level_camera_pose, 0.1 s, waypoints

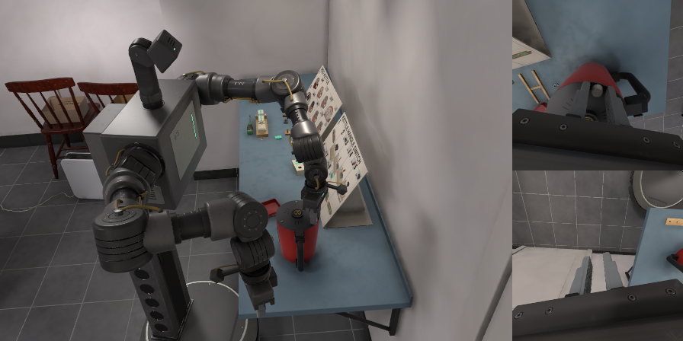R -59 877 617, -1 100 0, -31 0 95, 19. L 123 1022 1062, 0 100 0, -45 0 -89, 26. Base. Camera 1219, -5 61 79, 100 7 0
R485719404499600500469500595019 L531756515500600500455500411026 B500500500

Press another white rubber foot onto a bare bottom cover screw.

L531752516500600500455500411026
